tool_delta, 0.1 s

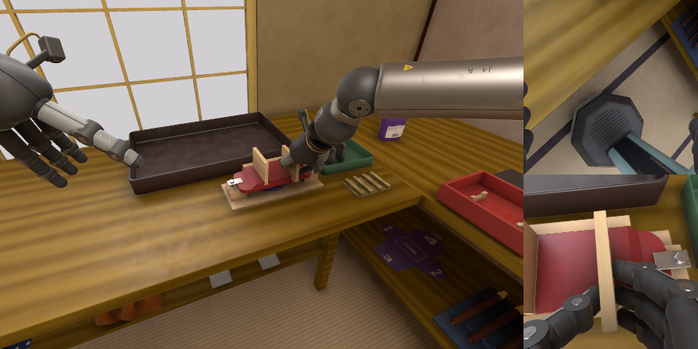R 88 369 572, -20 77 61, 94 -3 34, 4, tips 0 -13 145, 23 8 147, 0 9 147, -23 10 146. L -222 182 286, 41 89 20, 87 -32 -36, 126, tips 0 76 145, 23 -74 147, 0 -74 147, -23 -74 147. Base. Camera 472, 0 58 82, 100 0 0

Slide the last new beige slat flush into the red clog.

R511498511500500500496t500522489i500487495m500488495r500490496 L500500500 B500500500
